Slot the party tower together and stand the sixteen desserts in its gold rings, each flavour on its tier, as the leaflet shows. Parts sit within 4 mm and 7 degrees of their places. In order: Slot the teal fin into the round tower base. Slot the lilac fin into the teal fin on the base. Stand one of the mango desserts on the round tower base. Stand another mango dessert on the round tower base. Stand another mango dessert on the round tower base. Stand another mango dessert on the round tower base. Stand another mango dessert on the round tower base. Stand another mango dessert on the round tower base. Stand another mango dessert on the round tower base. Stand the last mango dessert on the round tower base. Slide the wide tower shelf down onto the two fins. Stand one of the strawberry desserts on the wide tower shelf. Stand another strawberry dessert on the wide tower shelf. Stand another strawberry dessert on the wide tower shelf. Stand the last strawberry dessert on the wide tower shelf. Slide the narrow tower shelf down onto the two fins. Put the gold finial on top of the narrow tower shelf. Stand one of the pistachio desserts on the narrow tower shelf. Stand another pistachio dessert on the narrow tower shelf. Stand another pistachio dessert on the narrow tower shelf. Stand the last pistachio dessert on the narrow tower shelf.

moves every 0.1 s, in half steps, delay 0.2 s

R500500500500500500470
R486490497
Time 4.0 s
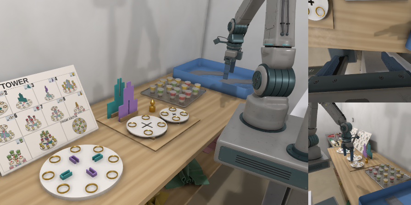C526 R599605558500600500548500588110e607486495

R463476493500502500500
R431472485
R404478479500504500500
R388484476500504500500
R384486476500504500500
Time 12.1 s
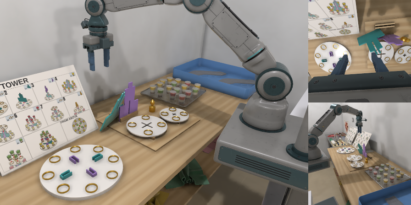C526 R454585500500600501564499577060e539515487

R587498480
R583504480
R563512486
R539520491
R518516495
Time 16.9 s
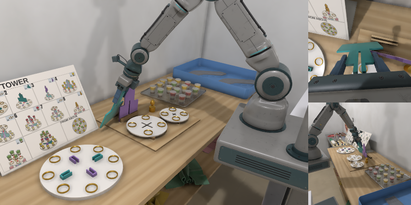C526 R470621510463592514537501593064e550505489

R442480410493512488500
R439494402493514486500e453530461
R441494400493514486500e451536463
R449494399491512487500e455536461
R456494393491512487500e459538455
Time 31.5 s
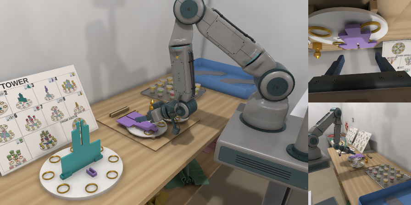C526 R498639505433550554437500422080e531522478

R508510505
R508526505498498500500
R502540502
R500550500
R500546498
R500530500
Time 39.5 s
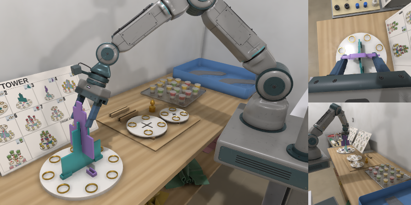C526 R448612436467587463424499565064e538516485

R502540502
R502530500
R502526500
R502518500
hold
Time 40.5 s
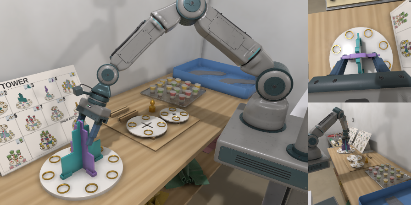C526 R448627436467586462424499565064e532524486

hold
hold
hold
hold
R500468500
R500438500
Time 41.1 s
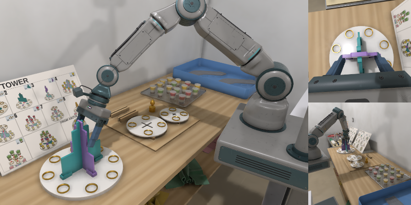C526 R448628436467587463424499565076e532524485

R502408504
R507406514500502500500
R519422545500512496500
R536450580499522492500
R547482603499526490500
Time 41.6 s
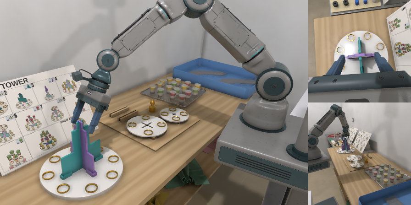C526 R449613437467587463425499566076e538516485

R552504611499528490478
R552518613499528488500
R552518613501528488500
R554518613501528488500
R554518611501528490500
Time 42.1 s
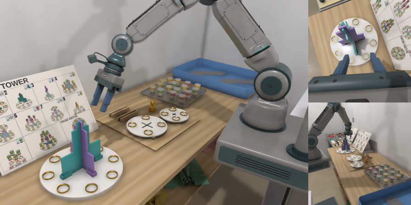C526 R460608460467589470441505580054e550506493

R554518611499528490500
R554518613501528490500
R554518613501528488500
R554518611501528488500
R554518611501528490500
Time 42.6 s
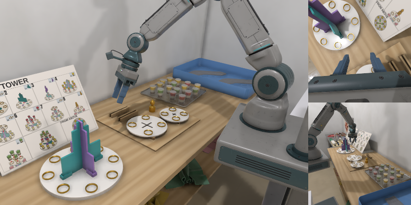C526 R473613488469592478462509592054e559503500

R554518613501528490500
R554516613501528490500
R554518613499528490500
R554518611499528490500
R556518610501528490500
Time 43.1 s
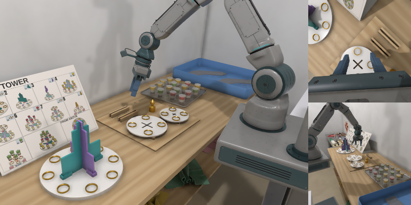C526 R486617516473595486487511599054e565503507

R556518610501528488500
R554516611501528490500
R554518613501528490500
R556518610501528490500
R556518608501528488500
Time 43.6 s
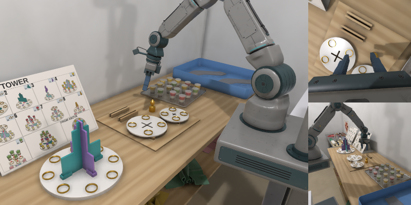C526 R499621544479597492512511599054e568506515

R556516608501528488500
R554516611501528490500
R554518611501528490500
R556518610501528490500
R556518608501528490500
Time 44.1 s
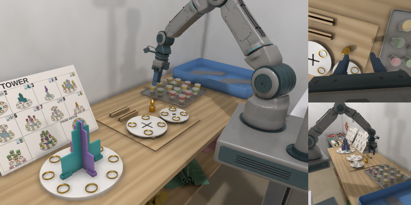C526 R512626572487599497536508593054e568513524

R556516608501528490500
R556518608501528490500
R554526607501528490500
R549536599501526490500
R535546572501520492500
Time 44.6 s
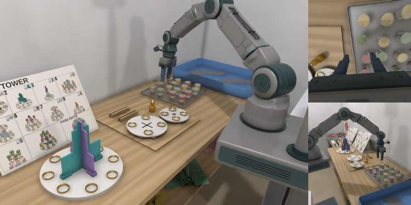C526 R526630599495600499558504581054e568526536

R521548543502510496500
R509534517
R504514506502502500500
hold
R498498498
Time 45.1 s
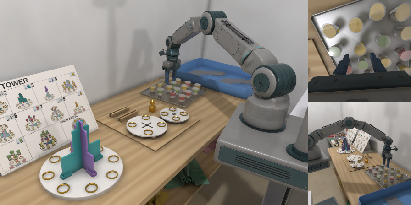C526 R534640615500600499569500572054e568543545

hold
R498500502
R494504504
R492516505500498500500
R494534504
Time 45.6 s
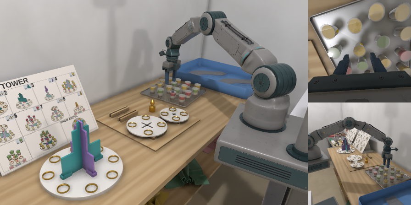C526 R534640616500600500570500572054e568543544

R498544502
R500544500
R500532500
R500518500
R500504500
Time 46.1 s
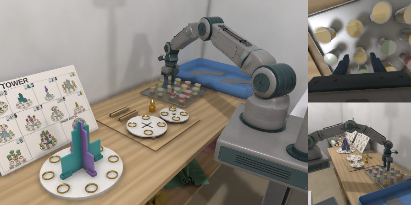C526 R533649616500600500569500572054e567549546

hold
R500498500500500500482
hold
hold
hold
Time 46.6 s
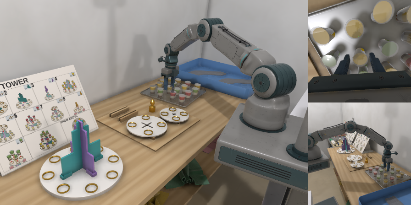C526 R533650616500600500569500572038e566550547

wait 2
R500472498500500500495
R497440492
R488410477
R477408454
R465418430
R456436413500500500504
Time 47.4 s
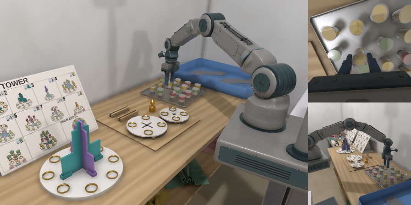C526 R532640615500600500569500572038e567542544

R451452403
R449464399
R449468397
R449470397
R447470397
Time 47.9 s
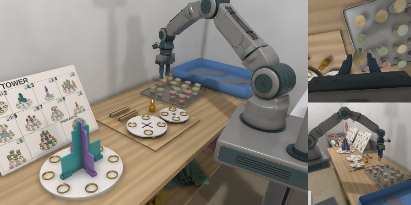C526 R521625593500600501569499572037e563522529

R447474397
R447476397
R447480395
R446484393
R446490393
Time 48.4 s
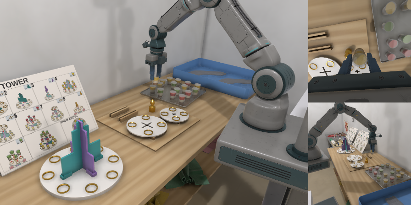C526 R509618568500600501569499572037e559511514

R447496395
R447500395
R447504395
R446508393
R446514393
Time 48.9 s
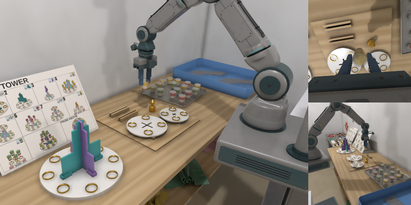C526 R496616541500600501569499572037e554506500

R447520395
R449524397
R449528397500500502500
R449530397
R449534397
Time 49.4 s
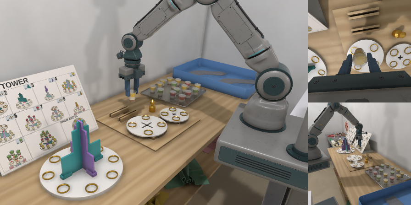C526 R483620515501600500569499572037e546508488

R447536399
R449538399
R449536399
R451536399
R451538401
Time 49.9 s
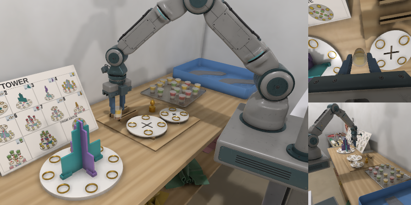C526 R470629489500600500569499572037e537515476

R453542405
R463544426
R475542452
R488526479
hold
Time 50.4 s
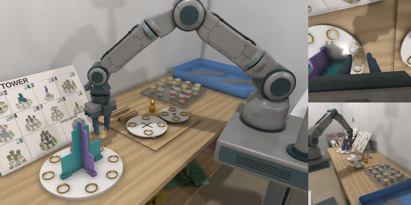C526 R459639465501600500569499572037e528526464

hold
hold
hold
R496512500
R494522500
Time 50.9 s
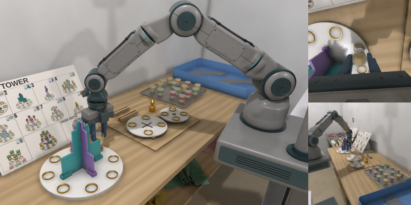C526 R457642463500600500569500572037e526529462

R494530500
R498526500
R500516500
hold
hold
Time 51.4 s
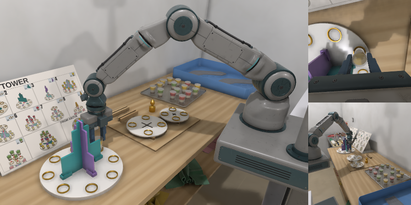C526 R456647463500600500569500572037e524533462

R500502500500500500511
hold
hold
hold
hold
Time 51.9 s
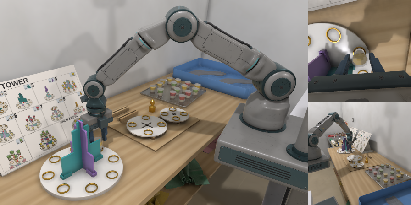C526 R456648463500600500569500572048e524533462

hold
R500468502
R505438510500502500500
R522422535
R543436565500504500500
R556462590
R565486602500502500506
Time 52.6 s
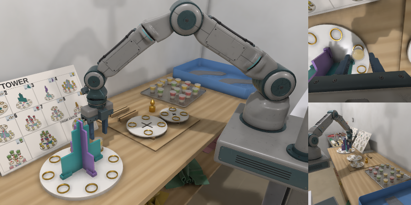C526 R458638465500600500570500572048e527526464

R567500604500502498500
R567502604
R567502604500502500500
R568504606500502500500
R568504606500504500500
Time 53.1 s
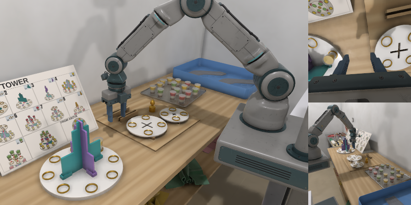C526 R473634489500600500571500570054e536516476

R567504604
R569502603500502498500
R567502604500502498500
R565502604
R567504604500502500500e537498564
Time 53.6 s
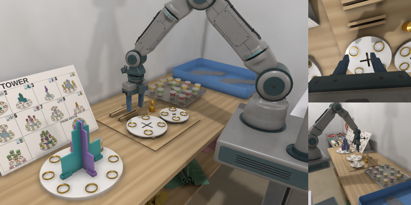C526 R490635515500600500572500569054e544511491

R569504603500504500500e539502565
R570504605
R567504604
R567504604500502500500
R567504604
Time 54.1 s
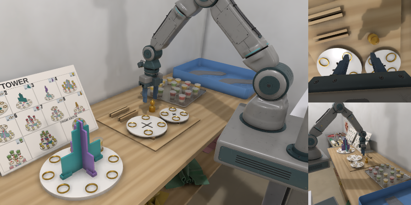C526 R506636541500600500574500567054e553511507

R567502604500504500500
R567504604
R567502604
R567504604502502500500
R567504604
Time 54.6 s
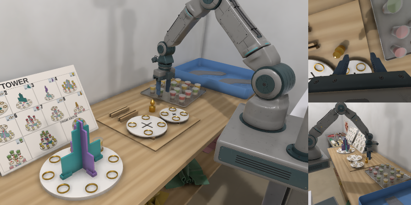C526 R522636567500600500575500566054e562515521

R567504602500502500500
R567502604500504500500
R567504604
R565504604
R565506602500502498500
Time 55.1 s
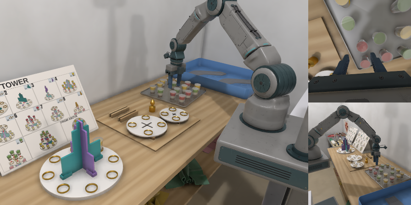C526 R539637594500600500577500564054e571522534

R563508598
R552518579502502500500
R536526556
R518520527
hold
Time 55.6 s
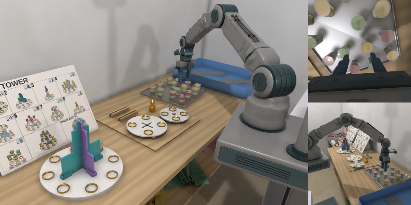C526 R554639618500600500578500563054e580536547

R500500500
R500500498500502500500
hold
hold
R498518502
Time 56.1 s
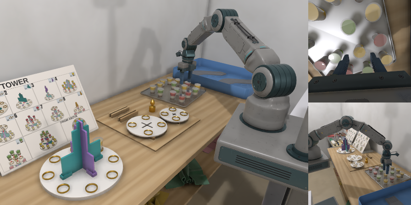C526 R557642621500600500578500562054e581540549

R496534504
R496544504
R498536502
R500522498
R500508500
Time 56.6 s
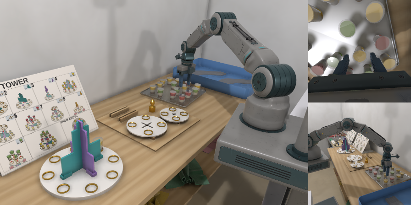C526 R556647622500600500578500562054e580544550

hold
R500500500500500500482
hold
hold
hold
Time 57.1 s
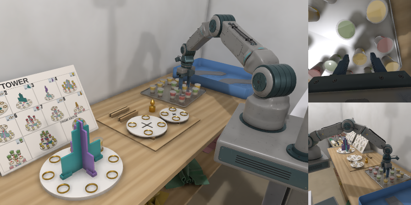C526 R556650622500600500578500562047e580546551

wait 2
R500470498500498500495
R498438494500496500500
R488408477500492500495
R477408452500490500504
R463424426500488500500
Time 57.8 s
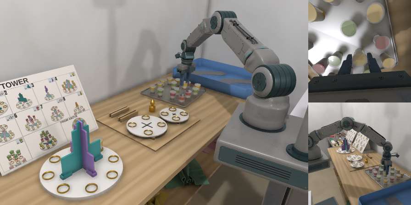C526 R556643621500600500577500563038e580542549

R453448407498490498500
R449474395498490498500
R446490391498492500500
R446500391500492500500
R446504391500492500500
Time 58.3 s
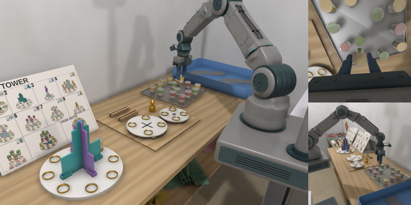C526 R546629600500600500571500570037e577522537

R444506392500490500500
R444508392498492500500
R446508391498492500500
R446508391498492500500
R446506391500492500500
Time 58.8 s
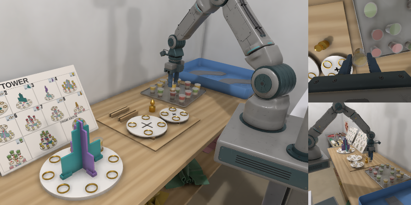C526 R532630573500600500566500575037e570511523

R446506391500492500500
R446508391500490500500
R446508391500490500500
R446506391500492500500
R446506391498492500500
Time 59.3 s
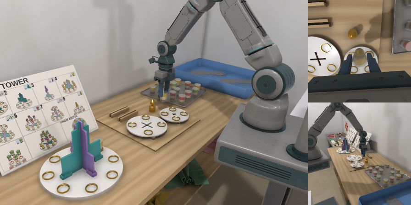C526 R519632546500600500560499580037e563506510

R444506392498492500500
R446508391500492500500
R444508390500492502500
R446508389500492502500
R446508391500490500500
